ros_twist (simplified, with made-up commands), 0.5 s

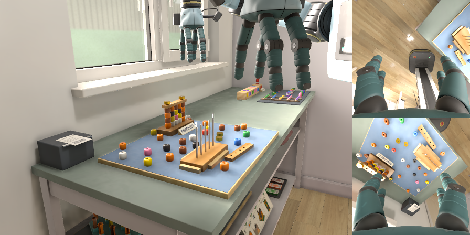R 474 -245 302, 0 0 -100, 0 100 0, 112, tips 19 -66 131, 19 66 131, -19 66 131, -19 -66 131. L 446 185 289, 0 0 -100, 0 -100 0, 112, tips 19 66 131, 19 -66 131, -19 -66 131, -19 66 131. Base. Camera 635 569 337, -12 -96 -26, -99 14 -4

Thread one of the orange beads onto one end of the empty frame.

right_twist: {linear: {x: 0.000, y: 0.000, z: 0.000}, angular: {x: 0.00, y: 0.00, z: 0.00}}
right_gripper: {position: 0.112}
right_thumb: {thumb_x: 0.000, thumb_y: 0.000, thumb_z: 0.000}
right_index: {index_x: 0.000, index_y: 0.000, index_z: 0.000}
right_middle: {middle_x: 0.000, middle_y: 0.000, middle_z: 0.000}
right_ring: {ring_x: 0.000, ring_y: 0.000, ring_z: 0.000}
left_twist: {linear: {x: 0.000, y: 0.000, z: 0.000}, angular: {x: 0.00, y: 0.00, z: 0.00}}
left_gripper: {position: 0.112}
left_thumb: {thumb_x: 0.000, thumb_y: 0.000, thumb_z: 0.000}
left_index: {index_x: 0.000, index_y: 0.000, index_z: 0.000}
left_middle: {middle_x: 0.000, middle_y: 0.000, middle_z: 0.000}
left_ring: {ring_x: 0.000, ring_y: 0.000, ring_z: 0.000}
cmd_vel: {linear: {x: 0.005, y: -0.036}, angular: {z: 0.186}}
